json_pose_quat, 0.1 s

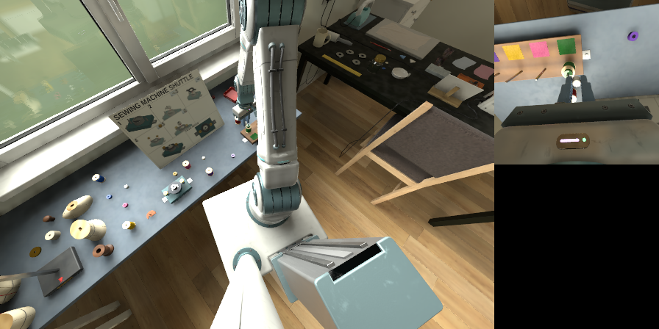R 475 -96 106, 1 0 -100, -29 96 0, 15. Base. Camera -21 124 764, 39 -18 -91, -42 -91 0
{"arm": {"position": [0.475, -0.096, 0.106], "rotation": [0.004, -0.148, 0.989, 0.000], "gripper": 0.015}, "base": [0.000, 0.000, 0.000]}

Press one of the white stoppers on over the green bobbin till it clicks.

{"arm": {"position": [0.477, -0.112, 0.108], "rotation": [0.005, -0.148, 0.989, -0.002], "gripper": 0.006}}
